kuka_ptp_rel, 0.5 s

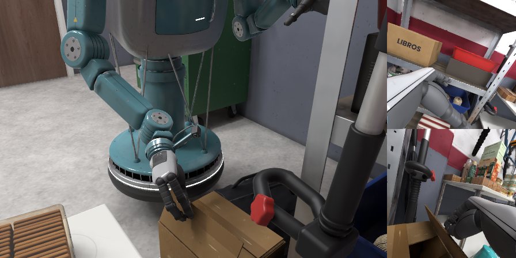R joints 21 17 -27 68 106 37 -41, 593 -287 456, 64 8 -77, 61 -67 43, 0, tips 14 41 124, 21 51 126, 4 50 124. L joints 8 14 -4 140 25 -55 63, 518 129 774, 39 -81 -44, -91 -42 -4, 96, tips 15 12 123, 21 -106 124, 4 -106 125. Torso joints 102. Camera 1014 -559 883, -74 51 -44, 57 82 -1

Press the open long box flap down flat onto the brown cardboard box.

R: PTP_REL {A1 3.80, A2 -5.43, A3 -3.93, A4 -11.63, A5 -9.17, A6 2.90, A7 10.24}
